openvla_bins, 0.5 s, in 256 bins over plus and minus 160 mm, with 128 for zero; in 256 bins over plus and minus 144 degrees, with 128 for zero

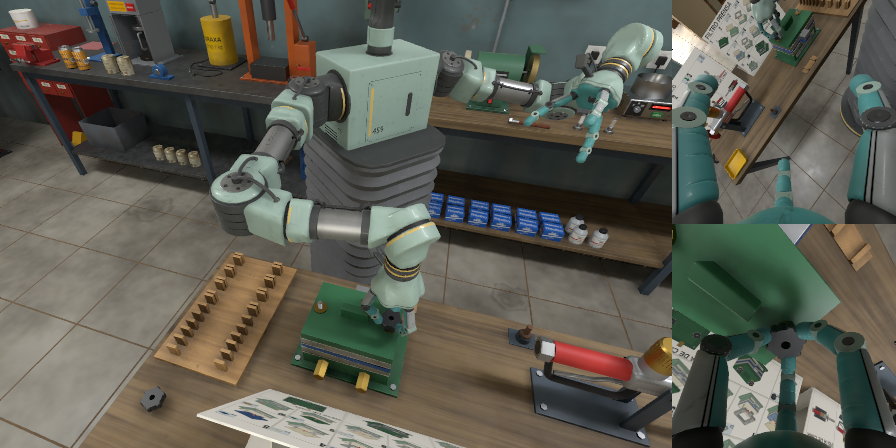R 110 190 688, -1 76 65, 100 6 -6, 30, tips 0 -23 146, 24 8 146, -15 15 145. L 501 -197 751, -61 79 2, -64 -51 58, 142, tips 0 82 147, 71 -41 147, -71 -41 147. Base. Camera 747, 0 -75 -66

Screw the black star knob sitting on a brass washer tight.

128 127 127 128 124 124 66 126 106 138 163 129 145 117 155 141 128 128 128 128 128 128 255 128 128 128 128 128 128 128 128 128 128 128 128
